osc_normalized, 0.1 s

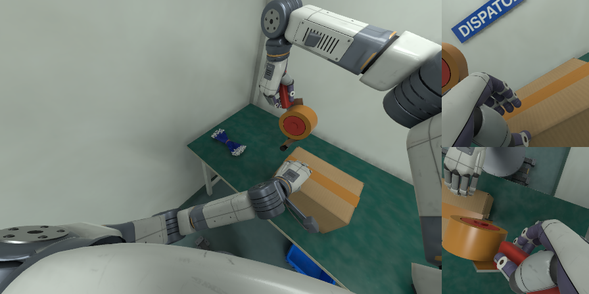R 608 -116 387, 36 -62 -70, -49 51 -71, 1, tips 40 44 116, 21 72 125, 6 49 115, -14 25 86, -16 22 69. L 409 -208 197, 35 -40 -85, -71 48 -52, 36, tips 15 -21 125, 21 -72 125, 4 -72 125, -13 -74 121, -27 -75 109. Base. Camera 126 14 664, 63 12 -77, 19 -98 0

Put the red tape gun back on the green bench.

[0.000, 0.000, 0.000, 0.000, 0.000, 0.000, 1.00, 0.000, 0.000, 0.000, 0.000, 0.000, 0.000, 0.000, 0.000, 0.000, 0.000, 0.000, 0.000, 0.000, 0.000, 0.000, 0.011, 0.015, 0.000, 0.000, 0.001, 0.014, 0.24, 0.000, 0.000, 0.000, 0.000, 0.000, 0.000, 0.000, 0.000, 0.000, 0.000, 0.000, 0.000, 0.000, 0.000, 0.000, -0.004, -0.006, -0.004]
